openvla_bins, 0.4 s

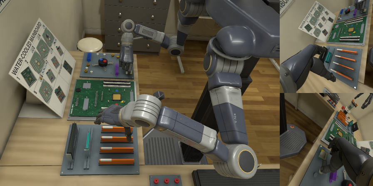R -64 -130 1233, -10 69 72, 6 73 -69, 30, tips 16 16 107, 16 79 108, 6 44 74, -10 40 66, -22 39 59. L -80 121 755, -10 69 72, 75 53 -40, 96, tips 15 12 123, 21 -106 124, 4 -106 125, -13 -107 122, -28 -104 102. Base. Camera 825, 10 -69 -72

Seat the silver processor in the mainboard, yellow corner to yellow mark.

128 134 133 126 127 129 80 128 128 128 128 128 128 128 128 128 128 128 128 128 128 128 128 128 128 128 128 128 255 128 128 128 128 128 128 128 128 128 128 128 128 128 128 128 128 128 128
